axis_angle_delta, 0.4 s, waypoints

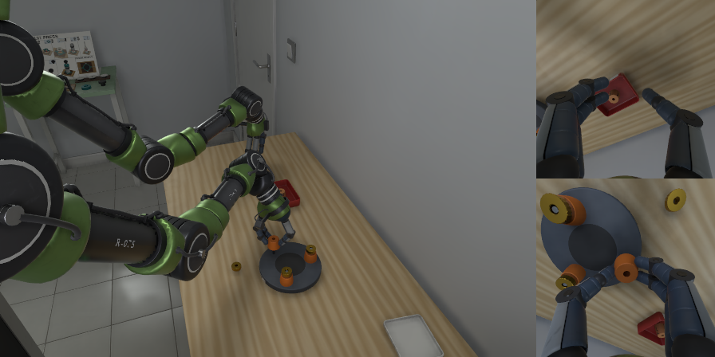R 551 123 77, 0 0 -100, -62 79 0, 25, tips 0 -22 145, 12 20 147, -12 20 146. L 664 448 149, 0 0 -100, 73 68 0, 45, tips 0 32 145, 12 -31 146, -12 -31 147. Base. Camera 204 -535 817, 37 73 -58, 89 -46 -2

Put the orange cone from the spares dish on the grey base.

right position: 0.0 0.0 -3.1; rotation: -0.02 -0.99 -0.11 0.5; gripper: 1.0; thumb: 0.0 0.9 -0.2; index: 0.0 -1.1 -0.4; middle: 0.0 -0.5 -0.2
left position: 0.0 0.0 0.0; rotation: -0.16 -0.15 -0.98 0.9; gripper: 4.6; thumb: 0.0 -0.1 0.0; index: 0.0 0.0 0.0; middle: 0.0 0.0 0.0
base: 0.0 0.0 0.0
